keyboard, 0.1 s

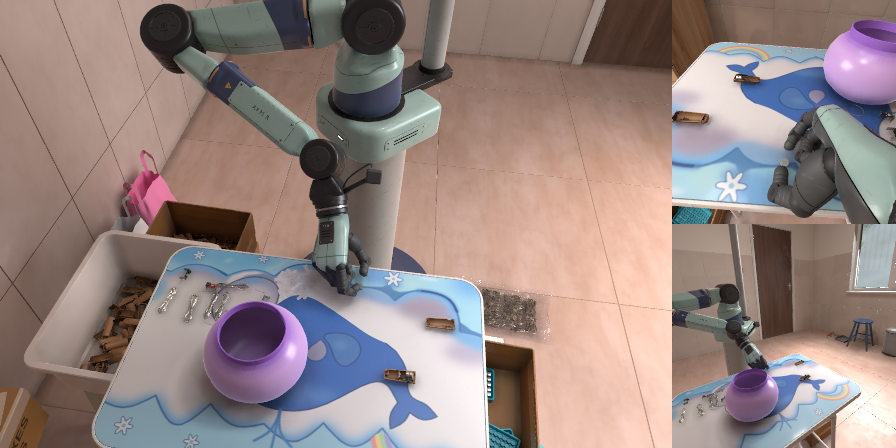R 52 790 579, 50 84 -21, -39 0 -92, 10, tips 17 29 106, 17 65 107, 7 43 74, -10 40 66, -21 39 59. Camera 802, 0 74 68, 100 -1 0

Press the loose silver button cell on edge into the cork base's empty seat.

> f2 s1
